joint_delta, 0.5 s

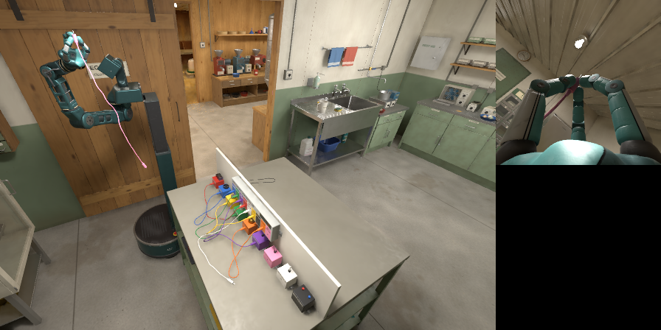R joints -58 99 76 100 -72 35, 140 460 1836, -35 61 71, 93 12 35, 10, tips 0 -14 153, 10 5 151, -13 7 153. Torso joints 716. Base. Camera -37 1687 1943, -37 -74 -56, -90 43 3

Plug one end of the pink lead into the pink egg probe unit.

R499500499499500500490t500504499i500500500m503496498 B531502563
